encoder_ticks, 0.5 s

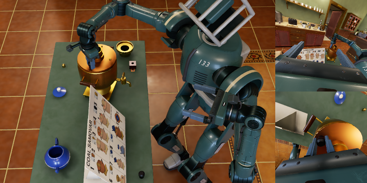R joints 88 66 -77 101 -88 101 31, 444 -354 277, -1 0 -100, 6 -100 0, 26. L joints 42 43 32 134 -74 87 10, 325 235 557, 57 -82 -7, -82 -57 3, 110. Torso joints 392. Base. Camera 858 767 1462, -33 -55 -76, -86 52 0
3048,2803,1174,3197,1043,3202,2406,26,2524,2533,2409,3568,1208,3036,2162,110,392,0,0,2048

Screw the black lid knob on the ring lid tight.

3063,2802,1156,3198,1044,3201,3148,22,2526,2536,2407,3567,1209,3033,2162,110,391,0,0,2048
